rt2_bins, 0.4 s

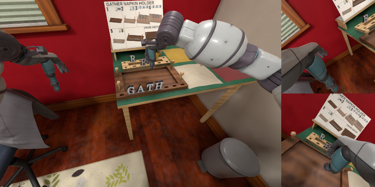R 773 -200 125, 6 -1 -100, 100 0 6, 29, tips 21 33 153, 30 82 155, 6 83 155. L 730 279 135, 0 0 -100, -100 0 0, 119, tips 22 14 152, 30 -130 154, 6 -130 154. Base. Camera 256 -18 459, 65 -15 -75, -23 -97 0

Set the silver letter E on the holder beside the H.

0 183 133 128 130 128 131 193 128 128 128 128 128 128 128 128 128 128 128 128 128 128 128 0 128 128 128 128 128 128 128 128 128 128 128 128
